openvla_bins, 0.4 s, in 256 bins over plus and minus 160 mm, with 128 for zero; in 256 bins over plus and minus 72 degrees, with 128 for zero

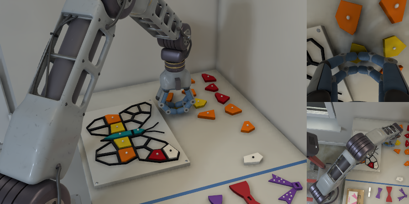R 71 27 1210, 5 85 52, 99 -11 8, 1, tips 18 -9 131, 18 8 131, -18 7 131, -18 -7 131. Base. Camera 1468, -5 -85 -52

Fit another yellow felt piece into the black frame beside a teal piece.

128 122 124 128 128 128 1 128 132 126 128 125 126 128 126 125 128 130 125 128 128 128
